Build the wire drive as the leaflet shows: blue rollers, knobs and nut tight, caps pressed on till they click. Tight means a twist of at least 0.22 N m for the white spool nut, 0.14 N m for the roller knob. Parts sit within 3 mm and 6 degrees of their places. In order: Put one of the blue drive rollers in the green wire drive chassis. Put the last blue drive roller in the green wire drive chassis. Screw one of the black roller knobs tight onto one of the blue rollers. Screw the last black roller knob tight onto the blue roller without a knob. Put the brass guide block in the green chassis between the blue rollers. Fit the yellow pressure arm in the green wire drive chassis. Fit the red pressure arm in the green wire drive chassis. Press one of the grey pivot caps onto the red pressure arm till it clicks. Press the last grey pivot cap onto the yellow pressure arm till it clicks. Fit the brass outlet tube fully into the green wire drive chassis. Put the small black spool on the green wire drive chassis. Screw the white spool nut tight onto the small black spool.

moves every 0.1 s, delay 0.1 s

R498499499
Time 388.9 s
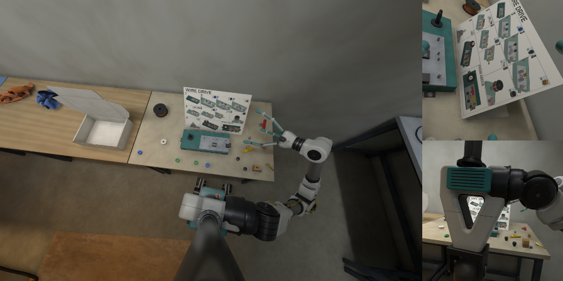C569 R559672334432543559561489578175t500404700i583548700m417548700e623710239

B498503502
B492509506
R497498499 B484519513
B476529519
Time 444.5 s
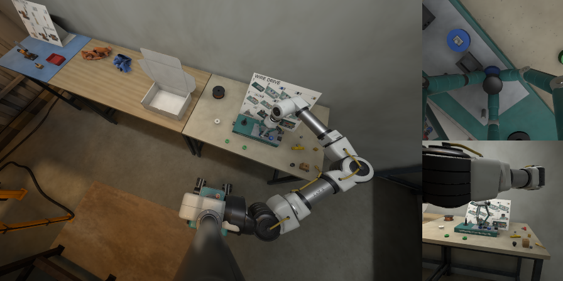C569 R584720345499600500401499516020t500484698i515507699m486509699e627637267

R498500499500559500500
hold
Rt500515495i476489490m521485490
hold
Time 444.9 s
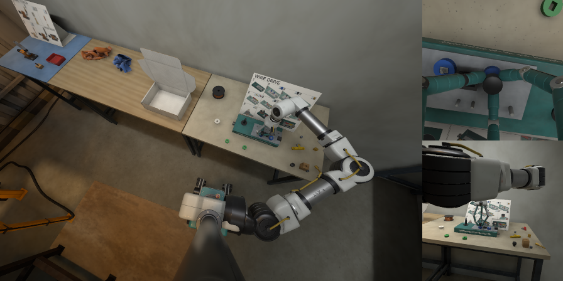C569 R584720345499600501428499569020t500483698i515507699m486509699e627637267

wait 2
Rt500512496i482492493m516488493
Rt500504499i494497498m505496498
Rt500499500i501500500m499500500
R499499499499495500500t500499500i501501500m499501500
R499500499500475500500t500498500i501501500m499501500
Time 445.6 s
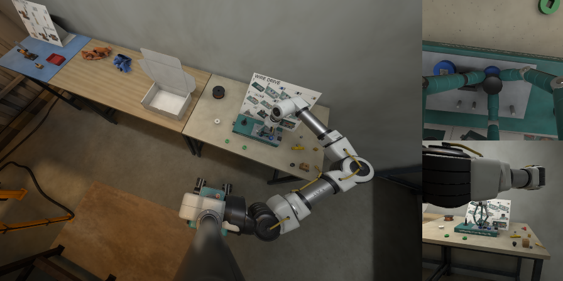C569 R584720345499600501429499571023t500482698i516508699m485510699e627637267

R498500499500452500500t500498500i501501500m499501500
R498500499500433500500t500495500i505503500m495502500
R498500499500424500500m495502500
R498500499500420500500t500497501i503503500
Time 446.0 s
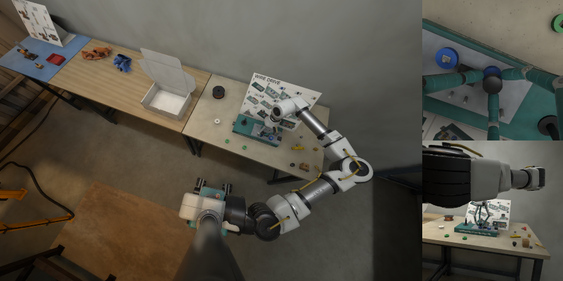C569 R584720345499600500408499539029t500479699i518510699m483511699e627638268

R498500499500418500500
R499500499500418500500m499500500
R499500499500418500500t500499500e499492501
R498500499500418500500
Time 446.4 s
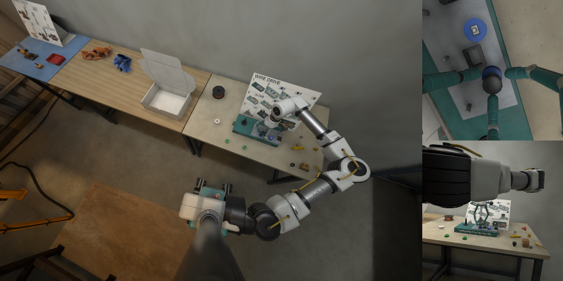C569 R584720345499600499410499457037t500476700i521513699m479513699e627641268

R498499499501418500500
R498499499501418500500
R499500499500418500500e502505498
R499500499500418500500
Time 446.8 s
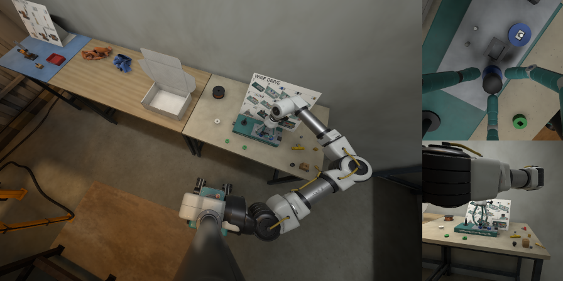C569 R584720345500600499474499403037t500475699i521513699m479512699e627638268

R498500499500418500500
R498500499500418500500
R498500499500418500500e502508499
R498500499500418500500
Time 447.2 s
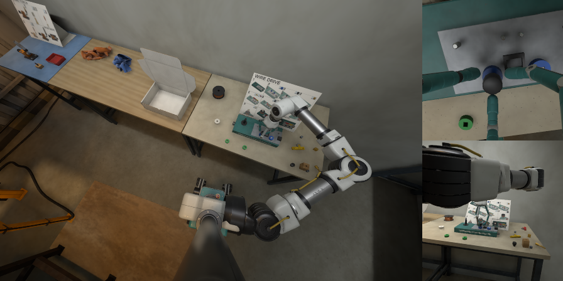C569 R584719345501600499557499418037t500475699i521513699m479512699e627639268

R498499499500418500500
R498499499500418500500e502506498
R499500499500418500500
R499500499500418500500
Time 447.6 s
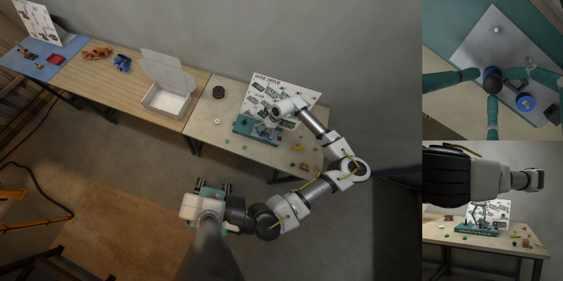C569 R584719345501600500600499490037t500475699i521513699m479512699e627640268

R498500499500418500500
R498500499500418500500e502506498
R498500499500417500500
R498500499499417500500
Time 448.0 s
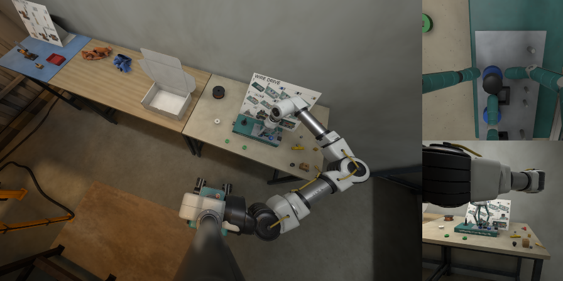C569 R584720345501600501572499570037t500475699i521513699m479512699e628641268

R499500499499422500500
R499500499500442500500
R498500499500466500500
hold
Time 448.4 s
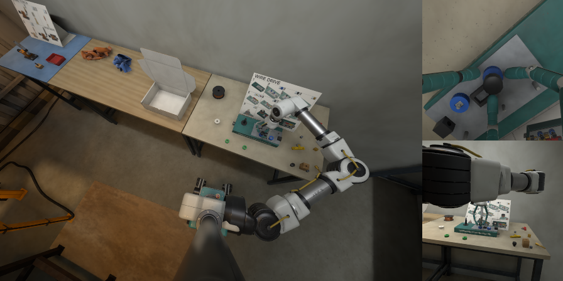C569 R584720345500600500498500600037t500475699i521513699m479512699e628642268

hold
R498500499500498500500
hold
hold
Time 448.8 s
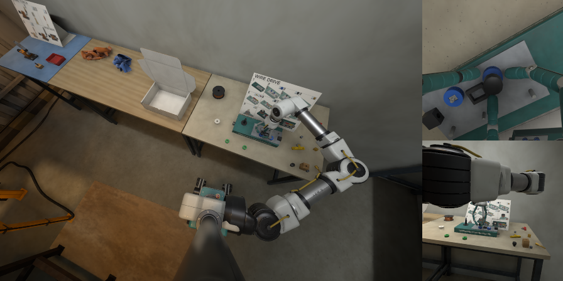C569 R584719345500600500485500599037t500475699i521513699m479512699e628642268

hold
Rt500503500i498499500m502499500
R499500500500501500500t500505500i496497500m504498500
Rt500505500m504498500
Rt500505500i496498500m504498500
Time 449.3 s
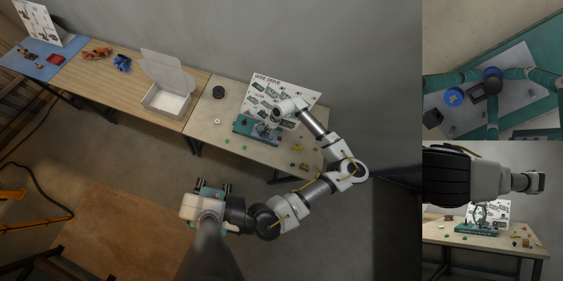C569 R584720345500600500485499599030t500479699i519511699m481511699e628642267

R498499499500501500500t500505500i496498500m504498500
R498499499500505500500t500505500i496498500m504498500
R498499499500524500500t500499500i499500500m504497500e500500500
R498500499500547500500t500505498i494496498m505496498
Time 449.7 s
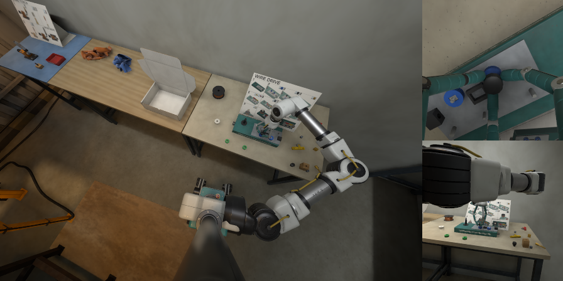C569 R584719345500600500488500599023t500483700i516509700m485509700e628642268

R498500499500566500500t500512496i485492495m513492495
R498500499500576500500t500517494i479489492m518488492
R498500499500580499500e500500500
R498500499500581499500t500517494i478489491m520486491
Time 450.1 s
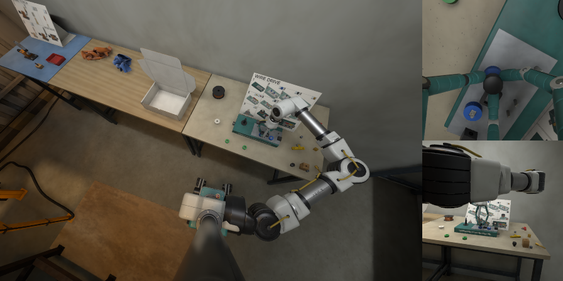C569 R584720345500600500551500586021t500484699i515508700m486509699e628642268

R498499499500582499500t500517494i477489490
R498500499500582500500m520485491e500499500
R499499499500582500500
R499499499500582500500
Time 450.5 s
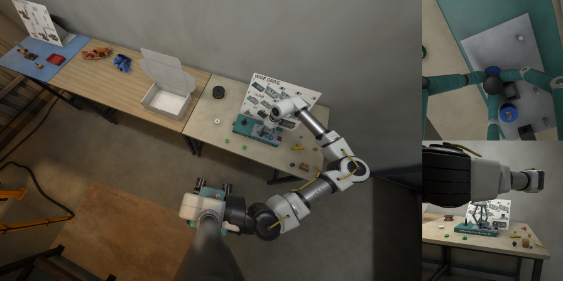C569 R584720345501600500598499517020t500484699i515508699m486509699e627641268

R499499499500582500500
R499499499500583499500e500499500
R499499499500583499500
R498499499500583499500
